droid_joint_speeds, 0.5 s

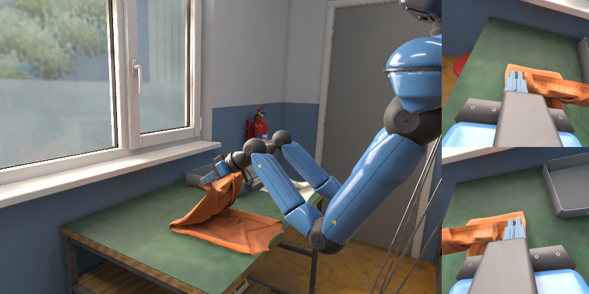R joints -10 19 115 -9 -80 8, 658 -145 216, 81 -1 -58, -1 -100 -1, 3. L joints -16 21 112 -12 -80 11, 662 98 218, 81 -2 -59, -2 -100 0, 4. Torso joints 622. Base. Camera 112 983 546, 48 -86 -20, -87 -49 2

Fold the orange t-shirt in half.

[0.00, 0.01, -0.02, 0.00, 0.01, 0.00, 1.00, 0.00, 0.01, -0.02, 0.00, 0.01, 0.00, 1.00, 0.000, -0.147, 0.002, 0.000]
